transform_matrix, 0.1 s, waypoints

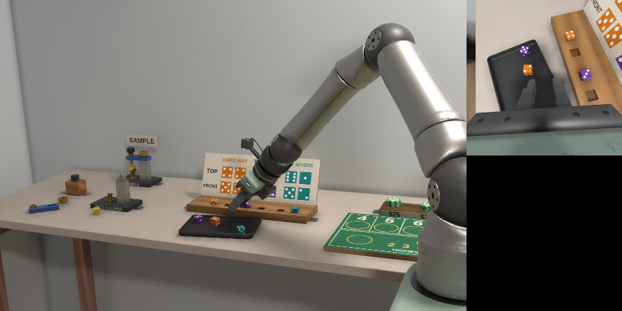R 622 -368 857, 66 -11 -74, -16 -99 0, 28. Base. Camera -42 1052 1374, 41 -88 -24, -91 -41 -5
matrix: 0.730 -0.161 0.664 0.622 -0.117 -0.987 -0.111 -0.368 0.674 0.003 -0.739 0.857; gripper: 0.028
base: 0.000 0.000 0.000

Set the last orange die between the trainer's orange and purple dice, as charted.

matrix: 0.726 -0.167 0.667 0.654 -0.120 -0.986 -0.116 -0.345 0.677 0.004 -0.736 0.852
base: 0.001 0.000 0.000
